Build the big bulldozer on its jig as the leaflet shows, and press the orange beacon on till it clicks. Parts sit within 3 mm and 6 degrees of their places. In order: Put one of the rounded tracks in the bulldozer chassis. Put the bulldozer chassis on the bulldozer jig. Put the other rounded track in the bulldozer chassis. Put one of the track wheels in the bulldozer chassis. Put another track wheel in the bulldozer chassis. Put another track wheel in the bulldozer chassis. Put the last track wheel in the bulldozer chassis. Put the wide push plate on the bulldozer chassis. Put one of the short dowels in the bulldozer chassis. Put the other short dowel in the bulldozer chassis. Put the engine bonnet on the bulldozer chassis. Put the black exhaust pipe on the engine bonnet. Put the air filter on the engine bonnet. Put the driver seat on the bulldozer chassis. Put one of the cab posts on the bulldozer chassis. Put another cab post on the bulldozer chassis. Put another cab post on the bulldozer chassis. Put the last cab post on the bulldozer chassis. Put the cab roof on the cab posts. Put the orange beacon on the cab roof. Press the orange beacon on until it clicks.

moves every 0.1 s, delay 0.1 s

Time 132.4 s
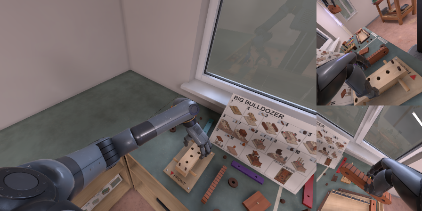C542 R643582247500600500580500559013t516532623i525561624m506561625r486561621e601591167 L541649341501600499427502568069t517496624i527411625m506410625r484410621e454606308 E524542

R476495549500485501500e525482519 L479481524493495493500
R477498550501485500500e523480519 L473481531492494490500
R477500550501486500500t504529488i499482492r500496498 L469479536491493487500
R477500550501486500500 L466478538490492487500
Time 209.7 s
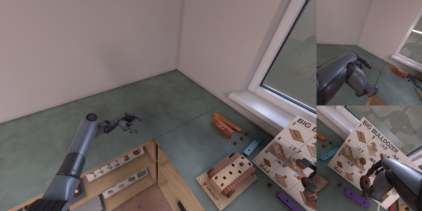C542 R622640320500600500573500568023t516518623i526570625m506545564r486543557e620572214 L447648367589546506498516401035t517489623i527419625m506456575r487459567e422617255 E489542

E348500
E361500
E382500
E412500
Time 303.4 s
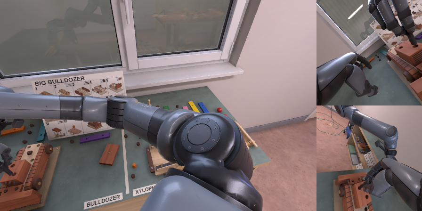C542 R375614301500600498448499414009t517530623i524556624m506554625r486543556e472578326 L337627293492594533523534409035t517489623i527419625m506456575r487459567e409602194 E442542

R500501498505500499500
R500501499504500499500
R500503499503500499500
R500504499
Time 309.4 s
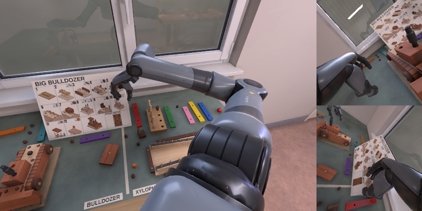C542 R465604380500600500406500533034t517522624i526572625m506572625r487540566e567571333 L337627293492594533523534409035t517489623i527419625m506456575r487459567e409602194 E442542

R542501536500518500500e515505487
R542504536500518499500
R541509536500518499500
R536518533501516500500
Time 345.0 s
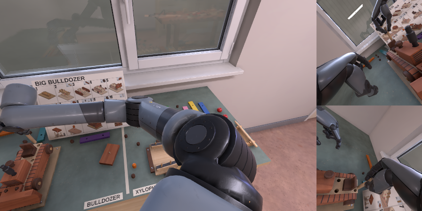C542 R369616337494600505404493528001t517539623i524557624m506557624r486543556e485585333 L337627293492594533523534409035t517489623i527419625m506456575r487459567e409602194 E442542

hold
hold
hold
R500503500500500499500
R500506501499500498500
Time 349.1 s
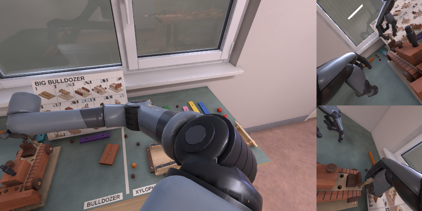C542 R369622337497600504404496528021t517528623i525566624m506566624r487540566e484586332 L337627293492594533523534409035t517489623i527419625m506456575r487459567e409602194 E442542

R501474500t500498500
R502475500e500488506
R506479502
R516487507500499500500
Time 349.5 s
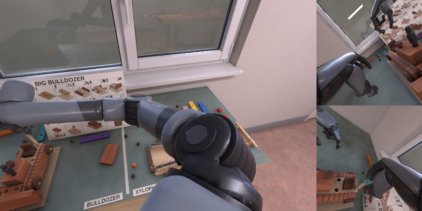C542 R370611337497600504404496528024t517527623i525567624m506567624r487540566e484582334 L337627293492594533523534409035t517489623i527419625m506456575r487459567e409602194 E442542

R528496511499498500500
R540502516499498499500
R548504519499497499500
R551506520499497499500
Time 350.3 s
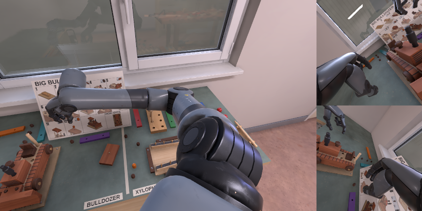C542 R409614352497600503402497521024t517527623i525567624m506567624r487540566e523582345 L337627293492594533523534409035t517489623i527419625m506456575r487459567e409602194 E442542

R552506520499497499500
R552506521499497499500
R552506521499497499500
R553506521499497499500
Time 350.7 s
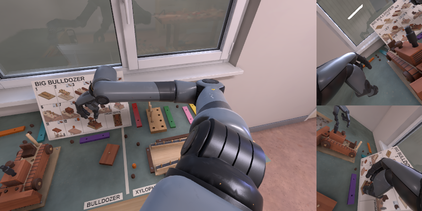C542 R431616361497600502401497516024t517527623i525567624m506567624r487540566e546573344 L337627293492594533523534409035t517489623i527419625m506456575r487459567e409602194 E442542

R553507520500497499500
R552506520500497499500
R551506520499497499500e532481484
R551506521499497499500e529496482
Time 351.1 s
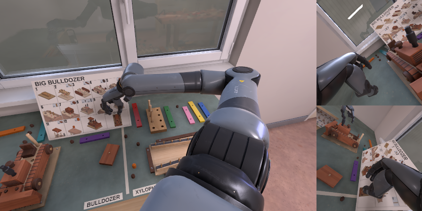C542 R454619370498600501401498511024t517527623i525567624m506567624r487540566e563561338 L337627293492594533523534409035t517489623i527419625m506456575r487459567e409602194 E442542

R552506522500498499500
R553506522500498498500
R553506522499497498500
R547506519
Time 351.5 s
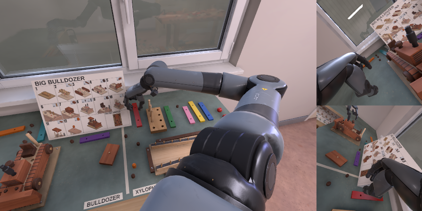C542 R477621379499600501400499507024t517526623i525567624m506567624r487540566e574566329 L337627293492594533523534409035t517489623i527419625m506456575r487459567e409602194 E442542

R540505516500498499500
R530504512
R519502508
R509501504
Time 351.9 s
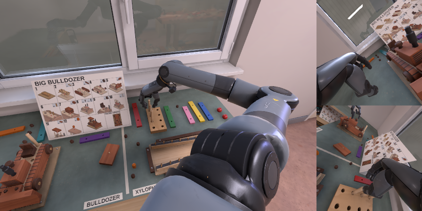C542 R490623384499600501400499505024t517526623i525567624m506567624r487540566e579570324 L337627293492594533523534409035t517489623i527419625m506456575r487459567e409602194 E442542

hold
hold
hold
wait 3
R500505500
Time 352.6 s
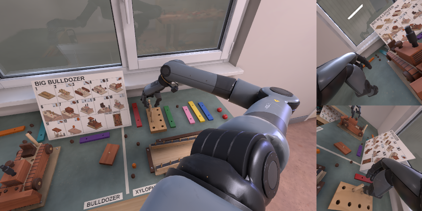C542 R491623384499600500400499505024t517526623i525567624m506567624r487540566e579570324 L337627293492594533523534409035t517489623i527419625m506456575r487459567e409602194 E442542

R501511499e499499501
R501517499
R500521499500500499500
R500521499
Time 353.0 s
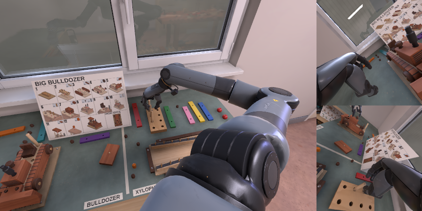C542 R491629384500600500400500505024t517526623i525567624m506567624r487540566e578571324 L337627293492594533523534409035t517489623i527419625m506456575r487459567e409602194 E442542

R501518500t500502500i500498500m500498500
R500513500t500504500i500499500m500499500
R500508499t501510498i500496499m500496499r500500498
R500504499t500502500i500499500m500499500r500500501
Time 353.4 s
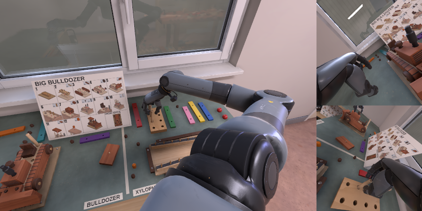C542 R491636384500600500400500505020t517529623i525566624m506566624r487540566e577572324 L337627293492594533523534409035t517489623i527419625m506456575r487459567e409602194 E442542

Rt501507498i500496499m500496499r500500499
R500500500t500496501i500501501m500500501r500500501
Rt500499501i500499501m500499501
Rt499500501i500498501m500497501
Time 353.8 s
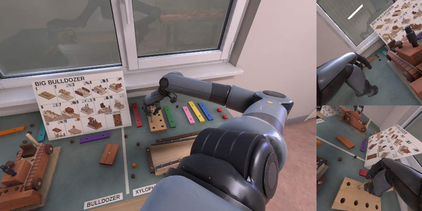C542 R491637384500600500400500505016t517532623i525564625m506564625r487540566e577573324 L337627293492594533523534409035t517489623i527419625m506456575r487459567e409602194 E442542

Rt500503501i500495500m500495500
Rt500504500i499494500m500494500
Rt500505500i499494500m500494500
Rt500505500i499494500m500495500
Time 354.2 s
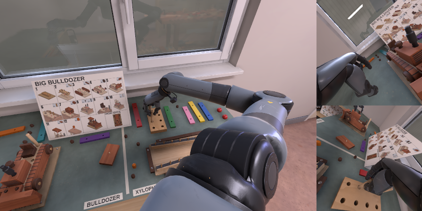C542 R491637384500600500400500505006t517535624i524558625m506558625r487540566e577573324 L337627293492594533523534409035t517489623i527419625m506456575r487459567e409602194 E442542

Rt499500500i499493500m500499500
Rt500505498i500497498m500497498
Rt502513495i500494497m500494497r500500498
Rt503520493i500493496m500491496r500500497
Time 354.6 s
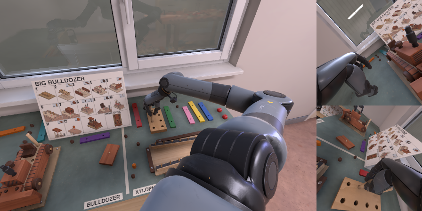C542 R491637384500600500400500505003t516536624i524555625m506556625r487540566e577573324 L337627293492594533523534409035t517489623i527419625m506456575r487459567e409602194 E442542

Rt502515495i500494498m500493497
Rr500500497
Ri499493497r500500497
Rm500493496
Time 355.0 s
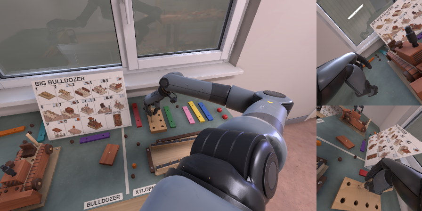C542 R491637384500600500400500505002t517537623i524555625m506556625r487540562e577573324 L337627293492594533523534409035t517489623i527419625m506456575r487459567e409602194 E442542

Rt501514495r500500497
R500499500t501515494m500492496
R500493500r500501497
R500487500i499492497
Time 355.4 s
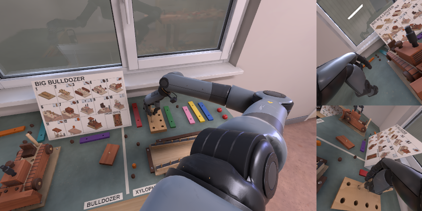C542 R491635384500600500400500505001t517538623i524555624m506556624r487541559e578572324 L337627293492594533523534409035t517489623i527419625m506456575r487459567e409602194 E442542

R500482499t501515494r500501498
R500479499t501516494r500501498
R497478498499499500500m500491496e501491502
R491480496i499491497r500501499
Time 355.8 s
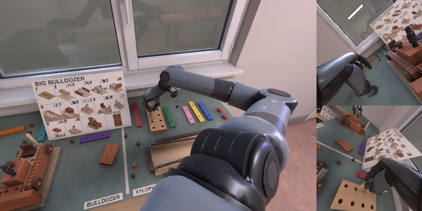C542 R490627384500600500400500505001t517538623i524555624m506556624r487542557e578569324 L337627293492594533523534409035t517489623i527419625m506456575r487459567e409602194 E442542

R480485490500499501500
R469490483500498501500t501517493i499491496
R460494478500497501500m500490495
R454494476501496501500t502518493i499491496e484488517
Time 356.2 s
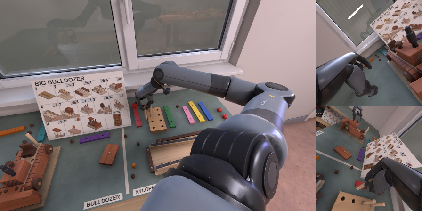C542 R478622377499600500400499502001t517538623i524555624m506556625r486543556e575567328 L337627293491594533523534409035t517489623i527419625m506456575r487459567e409602194 E442542

R452495474500496501500e481484519
R452495473500497502500
R452495473500497502500
R452495474500497502500
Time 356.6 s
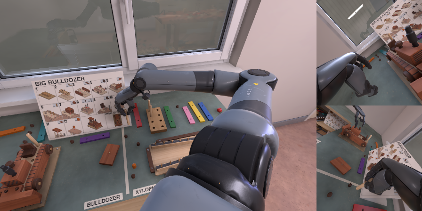C542 R457620365499600500400499496001t517538623i524555624m506556624r486543556e564561337 L337627293491594533523534409035t517489623i527419625m506456575r487459567e409602194 E442542

R452494475500497502500
R452495475500497502500
R452495474500496502500
R452495473500496502500
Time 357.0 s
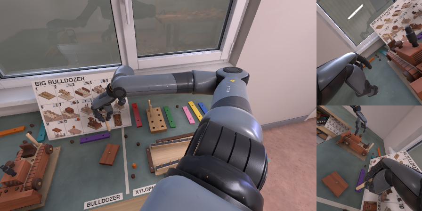C542 R436618354497600500400497491001t517538623i524555624m506556624r486543556e550567344 L337627293491594533523534409035t517489623i527419625m506456575r487459567e409602194 E442542

R451494473500497502500
R451494474501497502500
R452495474501496502500
R453495474500496502500
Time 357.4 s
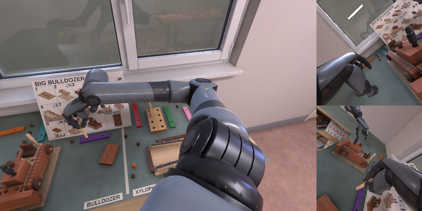C542 R415616343495600500401495486001t517538623i524555624m506556624r486543556e530578346 L337627293491594533523534409035t517489623i527419625m506456575r487459567e409602194 E442542

R453495474500497502500
R452495474500497501500
R452495474500497501500
R453495474500497502500
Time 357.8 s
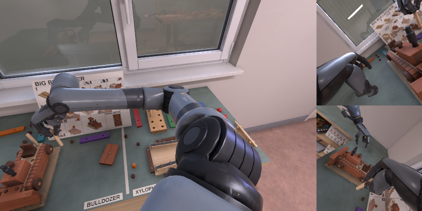C542 R393613331495600500402495481001t517538623i524555624m506556624r486543556e508582343 L337627293491594533523534409035t517489623i527419625m506456575r487459567e409602194 E442542

R456495476500497502500
R460496478500497502500
R469501483
R479506489501499501500
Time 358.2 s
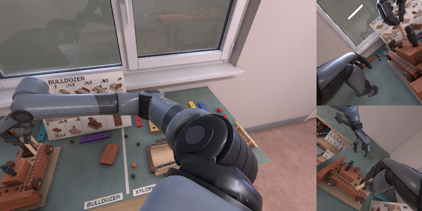C542 R376612322493600500403493477001t517538623i524555624m506556624r486543556e491582338 L337627293492594533523534409035t517489623i527419625m506456575r487459567e409602194 E442542

R489511494
R496512498500500501500
R500509500
hold
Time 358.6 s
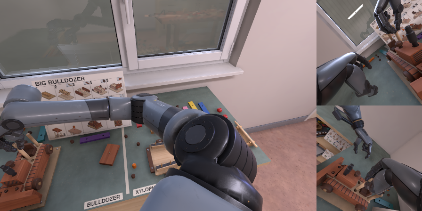C542 R373617320492600500403493477001t517538623i524555624m506556624r486543556e488584335 L337627293492594533523534409035t517489623i527419625m506456575r487459567e409602194 E442542

Rt501517494
hold
hold
hold
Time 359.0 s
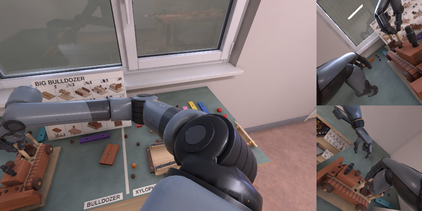C542 R373617320492600500403492477001t517538623i524555624m506556624r486543556e488584335 L337627293492594533523534409035t517489623i527419625m506456575r487459567e409602194 E442542

hold
R500499501
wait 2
R501500500
hold
R500501500
R500503499501500499500
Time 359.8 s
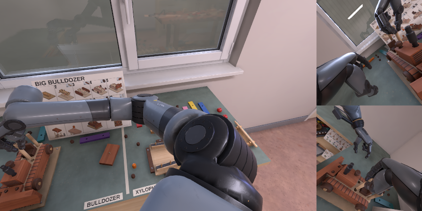C542 R373617320492600500403492477001t517538623i524555624m506556624r486543556e488584336 L337627293492594533523534409035t517489623i527419625m506456575r487459567e409602194 E442542

R500506499502500498500
R499506499
R499506499
R500506499
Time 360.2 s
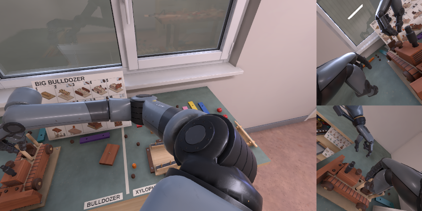C542 R373619320494600502403495477001t517538623i524555624m506556624r486543556e488584335 L337627293492594533523534409035t517489623i527419625m506456575r487459567e409602194 E442542

R501506500
R501507500
R500509500
R500509500
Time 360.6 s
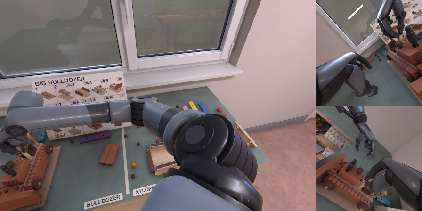C542 R373622320494600502403495477001t517538623i524555624m506556624r486543556e488586334 L337627293492594533523534409035t517489623i527419625m506456575r487459567e409602194 E442542

R500508500
hold
hold
R501502500
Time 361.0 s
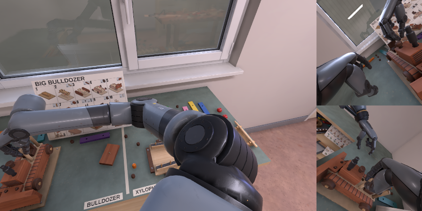C542 R373625320494600502403494476001t517538623i524555624m506556624r486543556e488586334 L337627293492594533523534409035t517489623i527419625m506456575r487459567e409602194 E442542

hold
hold
Rt500513495i500493498m500492496
Rt500505499i500498500m500497499
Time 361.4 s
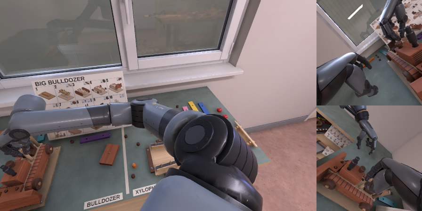C542 R373625320494600502403494476001t517538623i524555624m506556624r486543556e488586334 L337627293492594533523534409035t517489623i527419625m506456575r487459567e409602194 E442542

Rt500499500i500501500m500501500
Rt500499500m500501500
R500502501t500498500i500502500m500502500
Rt500498500i500502500m500502500
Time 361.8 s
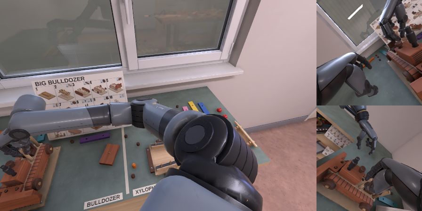C542 R373625320494600502403494477005t517536623i524557625m506557625r486543556e488586334 L337627293492594533523534409035t517489623i527419625m506456575r487459567e409602194 E442542

Rt500495500i501505500m500506500r500499502
Rt500495500i501506500m500506500r500499505
Ri500504500m500504500r500497506
Ri500502500m500501500r500498506
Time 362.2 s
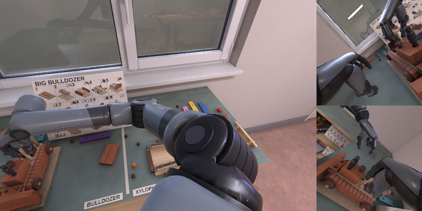C542 R373625320494600502403495477015t517531623i525562625m506563625r487542559e488587334 L337627293492594533523534409035t517489623i527419625m506456575r487459567e409602194 E442542

Rr500499505
Rr500500504
hold
hold
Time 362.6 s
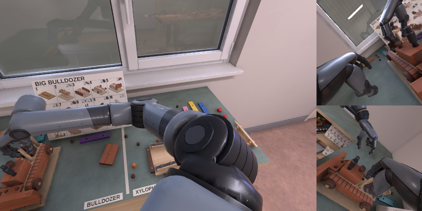C542 R373625320494600502403495477017t517530623i525563625m506563625r487540566e488587334 L337627293492594533523534409035t517489623i527419625m506456575r487459567e409602194 E442542

R500493500t500496500i500504500m500504500
R500485500
R500478500m500503500
R500474499
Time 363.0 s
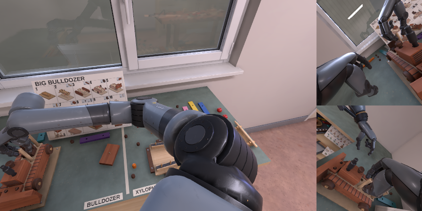C542 R373621320494600502403495477023t517527623i525566625m506567625r487540566e488584335 L337627293492594533523534409035t517489623i527419625m506456575r487459567e409602194 E442542

R502475500
R504478503
R513486508500501499500
R523495514500503499500
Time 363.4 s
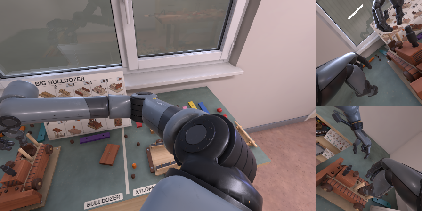C542 R375610321494600502403494477024t517526623i525567625m506567625r487540566e489581337 L337627293492594533523534409035t517489623i527419625m506456575r487459567e409602194 E442542

R533501521500505500500e533500515
R540504526500506500500
R544505529499506499500
R545506529499506498500
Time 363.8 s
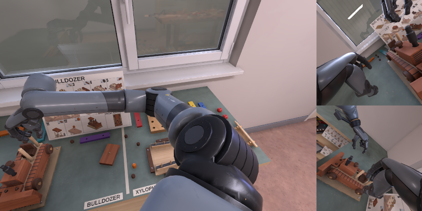C542 R390611331494600502401495484024t517526623i525567625m506567625r487540566e507582343 L337627293492594533523534409035t517489623i527419625m506456575r487459567e409602194 E442542

R545506529499506499500
R545505529500506499500
R545505529500506499500
R546506529499506499500
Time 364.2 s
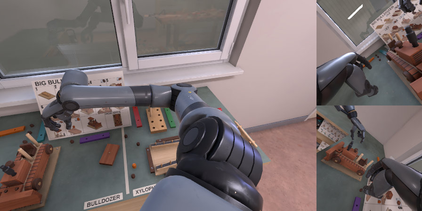C542 R410613344495600503400496494024t517526623i525567625m506567625r487540566e528579346 L337627293492594533523534409035t517489623i527419625m506456575r487459567e409602194 E442542

R546506529499506498500
R545505529500506498500
R544505529500506499500
R545506529499506499500
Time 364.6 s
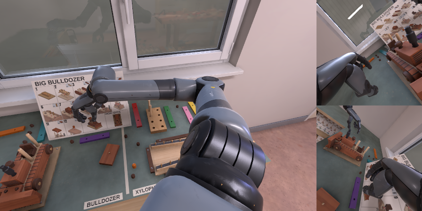C542 R430616357497600502400497503024t517526623i525567625m506567625r487540566e547570344 L337627293492594533523534409035t517489623i527419625m506456575r487459567e409602194 E442542

R546506530499506499500
R545506530500506499500e530469489
R545506529500506499500
R545505529499506498500
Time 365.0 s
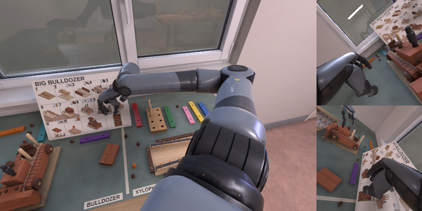C542 R450619370497600502401497513024t517526623i525567625m506567625r487540566e561558339 L337627293492594533523534409035t517489623i527419625m506456575r487459567e409602194 E442542

R545506529499506498500
R546506529500506499500
R547506530500507499500
R545506530499507498500
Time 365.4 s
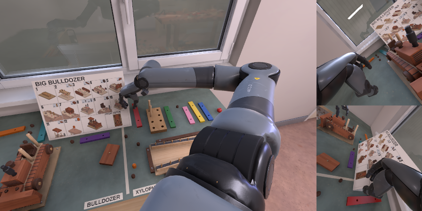C542 R470621383498600501402498522024t517526623i525567625m506567625r487540566e571559332 L337628293492594533523534409035t517489623i527419625m506456575r487459567e409602194 E442542

R540506526499505498500
R533505521500504499500
R523503515500503499500
R515502509500502499500
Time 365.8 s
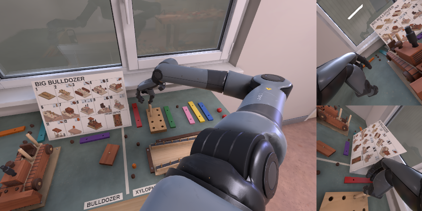C542 R486623394499600500404499529024t517526623i525567625m506567625r487540566e575564328 L337627293492594533523534409035t517489623i527419625m506456575r487459567e409602194 E442542

R507501505
hold
hold
hold
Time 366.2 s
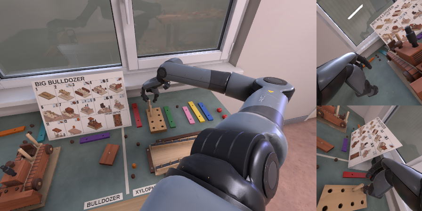C542 R489623395500600500405500530024t517526623i525567625m506567625r487540566e575564328 L337627293492594533523534409035t517489623i527419625m506456575r487459567e409602194 E442542

hold
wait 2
R500505499
R500511499500501500500
R500517499
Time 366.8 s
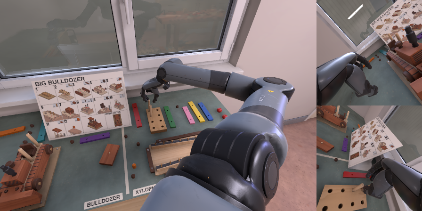C542 R489625395500600500405500530024t517526623i525567625m506567625r487540566e575565328 L337627293492594533523534409035t517489623i527419625m506456575r487459567e409602194 E442542

R500521499e498501502
R500520499
R501517499t500503500i500498500m500498500
R500513500t500505499m500497499
